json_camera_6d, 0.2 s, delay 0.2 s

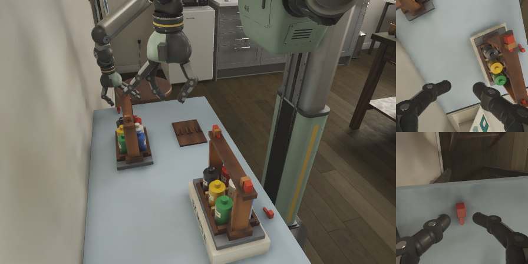R -375 -140 1271, 7 81 59, 96 -22 18, 28, tips 0 -24 145, 23 103 129, 0 22 146, -23 102 129. L -61 -86 634, -2 81 58, 98 14 -16, 28, tips 0 23 145, 23 -101 131, 0 -22 146, -23 -100 131. Base. Camera 657, 0 -82 -57
{"right": {"position": [-0.375, -0.140, 1.271], "rotation": [-0.275, -0.551, 0.788, 0.959, -0.216, 0.183], "gripper": 0.028, "thumb": [0.000, -0.024, 0.145], "index": [0.023, 0.103, 0.129], "middle": [0.000, 0.022, 0.146], "ring": [-0.023, 0.102, 0.129]}, "left": {"position": [-0.061, -0.086, 0.634], "rotation": [0.213, -0.566, 0.796, 0.977, 0.138, -0.163], "gripper": 0.028, "thumb": [0.000, 0.023, 0.145], "index": [0.023, -0.101, 0.131], "middle": [0.000, -0.022, 0.146], "ring": [-0.023, -0.100, 0.131]}, "base": [0.000, 0.000, 0.000]}

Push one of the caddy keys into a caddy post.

{"right": {"position": [-0.375, -0.122, 1.285], "rotation": [-0.275, -0.552, 0.788, 0.959, -0.214, 0.185], "gripper": 0.017, "thumb": [0.000, -0.018, 0.145], "index": [0.023, 0.103, 0.129], "middle": [0.000, 0.017, 0.146], "ring": [-0.023, 0.102, 0.129]}, "left": {"position": [-0.061, -0.086, 0.634], "rotation": [0.213, -0.566, 0.796, 0.977, 0.138, -0.164], "gripper": 0.028, "thumb": [0.000, 0.023, 0.145], "index": [0.023, -0.103, 0.129], "middle": [0.000, -0.022, 0.146], "ring": [-0.023, -0.104, 0.128]}, "base": [0.000, 0.000, 0.000]}
